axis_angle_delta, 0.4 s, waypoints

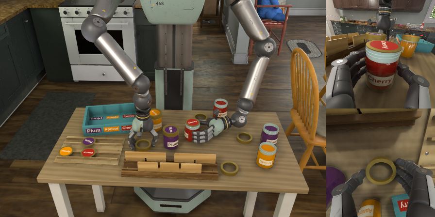R 492 -109 820, 1 -4 -100, 3 -100 4, 69, tips 0 -43 145, 23 44 147, 0 44 146, -23 44 147. L 420 112 846, 34 -94 -8, -94 -34 1, 63, tips 0 42 145, 23 -38 147, 0 -39 147, -23 -39 147. Base. Camera 1536 79 1703, -83 -8 -55, -8 100 -2

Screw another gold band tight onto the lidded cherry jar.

right position: 0.0 -0.1 0.2; rotation: 0.30 -0.93 0.22 0.1; gripper: 6.1; thumb: 0.0 1.0 -0.1; index: 0.0 -0.9 0.0; middle: 0.0 -0.6 0.0; ring: 0.0 -0.9 0.0
left position: 0.0 0.0 0.0; gripper: 4.8; thumb: 0.0 -3.7 -1.1; index: 0.0 2.3 -0.4; middle: 0.0 2.1 -0.4; ring: 0.0 2.3 -0.4
base: 0.0 0.0 0.0
